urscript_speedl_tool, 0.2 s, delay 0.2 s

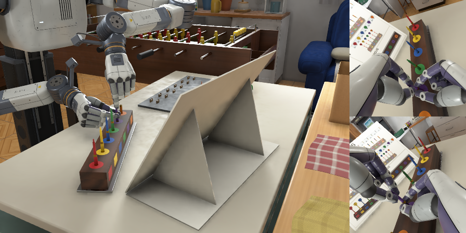R -174 375 886, 96 27 -4, -4 1 -100, 0, tips 15 38 124, 17 55 125, 6 45 63, -10 43 56, -22 42 51. L -168 339 886, 1 100 0, -29 0 96, 0, tips 15 -39 124, 16 -54 125, 6 -44 65, -10 -41 58, -21 -40 52. Base. Camera 448, 0 40 92, 100 0 0

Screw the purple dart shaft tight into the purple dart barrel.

speedl(in_tool([0.000, 0.000, 0.000, 0.00, 0.00, 0.00]), a=5) # right
rq_move(255) # right
set_thumb([0.000, 0.000, 0.000]) # right
set_index([0.000, 0.000, 0.000]) # right
set_middle([0.000, 0.000, 0.000]) # right
set_ring([0.000, 0.000, 0.000]) # right
set_little([0.000, 0.000, 0.000]) # right
speedl(in_tool([0.004, 0.000, 0.003, 0.01, -0.01, 1.68]), a=5) # left
rq_move(255) # left
set_thumb([0.000, 0.000, 0.000]) # left
set_index([0.000, 0.000, 0.000]) # left
set_middle([0.000, 0.000, 0.000]) # left
set_ring([0.000, 0.000, 0.000]) # left
set_little([0.000, 0.000, 0.000]) # left
set_base([0.000, 0.000, 0.00])
